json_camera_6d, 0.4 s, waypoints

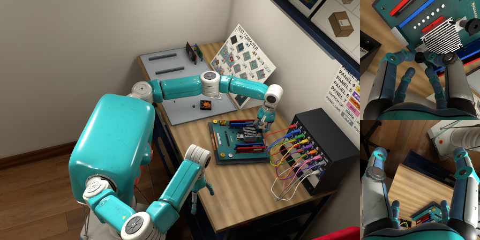R 44 264 1236, -5 68 73, -5 -73 68, 126, tips 0 -73 123, 72 0 123, 0 72 123, -72 0 123. L 395 33 1646, -6 68 73, -96 17 -23, 30, tips 0 21 123, 21 0 123, 0 -22 123, -22 0 123. Base. Camera 1326, 5 -68 -73
{"right": {"position": [0.044, 0.264, 1.236], "rotation": [-0.997, -0.002, -0.073, -0.048, -0.733, 0.678], "gripper": 0.126, "thumb": [0.000, -0.073, 0.123], "index": [0.072, 0.000, 0.123], "middle": [0.000, 0.072, 0.123], "ring": [-0.072, 0.000, 0.123]}, "left": {"position": [0.395, 0.033, 1.646], "rotation": [0.282, 0.717, -0.638, -0.958, 0.168, -0.234], "gripper": 0.030, "thumb": [0.000, 0.021, 0.123], "index": [0.021, 0.000, 0.123], "middle": [0.000, -0.022, 0.123], "ring": [-0.022, 0.000, 0.123]}, "base": [0.000, 0.000, 0.000]}

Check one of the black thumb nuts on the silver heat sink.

{"right": {"position": [0.044, 0.264, 1.236], "rotation": [-0.997, -0.002, -0.073, -0.048, -0.733, 0.678], "gripper": 0.126, "thumb": [0.000, -0.073, 0.123], "index": [0.072, 0.000, 0.123], "middle": [0.000, 0.072, 0.123], "ring": [-0.072, 0.000, 0.123]}, "left": {"position": [0.394, 0.048, 1.662], "rotation": [0.279, 0.720, -0.636, -0.959, 0.172, -0.227], "gripper": 0.029, "thumb": [0.000, 0.021, 0.123], "index": [0.021, 0.000, 0.123], "middle": [0.000, -0.023, 0.123], "ring": [-0.022, 0.000, 0.123]}, "base": [0.000, 0.000, 0.000]}
